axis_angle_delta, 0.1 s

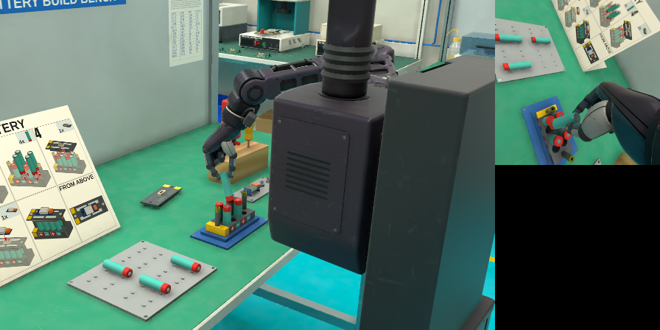R 439 -210 144, -18 -15 -97, 79 56 -24, 6, tips 13 26 104, 13 52 105, 6 37 53, -9 36 47, -18 35 43. Base. Camera -317 674 605, 58 -74 -35, -78 -62 3

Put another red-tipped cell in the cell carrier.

position: 0.3 -1.4 0.0; rotation: -0.39 0.06 -0.92 2.7; gripper: 0.0; thumb: 0.1 0.9 -0.3; index: 0.1 -1.0 -0.3; middle: 0.0 0.0 0.0; ring: 0.0 0.0 0.0; little: 0.0 0.0 0.0
base: 0.0 0.0 0.0
